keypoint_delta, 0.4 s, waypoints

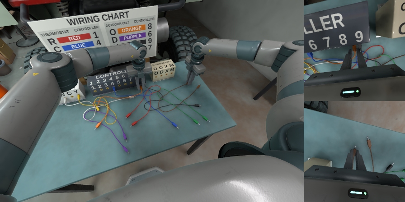R 244 615 583, 0 100 0, 38 0 -92, 11. L -69 605 531, -1 100 0, 96 1 29, 19. Base. Camera 631, 0 82 58, 100 0 0

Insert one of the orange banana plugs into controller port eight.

R500500500505501490496501510 L504501489506500500497500498 B500500500
